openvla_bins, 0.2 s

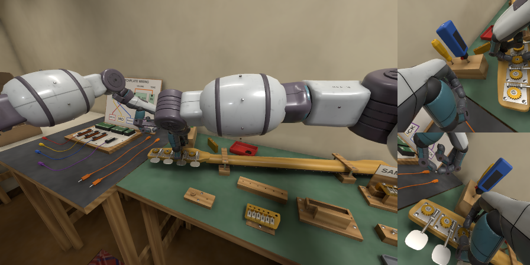R -70 79 607, 3 87 50, 11 -50 86, 10, tips 24 36 134, 26 77 136, 9 56 79. L -211 -3 699, 1 90 44, -82 25 -51, 0, tips 23 -47 134, 28 -68 135, 9 -55 84. Base. Head -1 26. Camera 399, 0 -90 -44

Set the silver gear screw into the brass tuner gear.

128 128 128 128 128 128 24 128 126 128 128 130 128 128 128 128 128 128 128 128 128 128 1 128 128 128 128 128 128 128 128 128 128 128 128 128 128
